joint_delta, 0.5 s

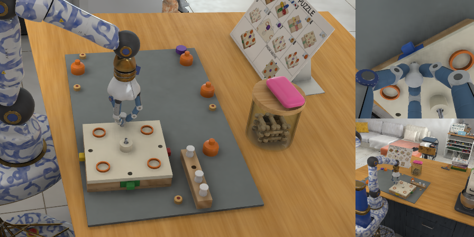R joints 12 -5 -4 122 -1 64 52, 354 -90 87, -1 -1 -100, 38 -92 0, 14, tips 0 -17 146, 14 7 146, -11 6 146. Torso joints 432. Base. Camera 17 -1304 1152, 30 71 -64, 94 -32 9

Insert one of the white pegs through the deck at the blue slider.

R500508500516500476500486t500509496i490494495m510493494 B500500500
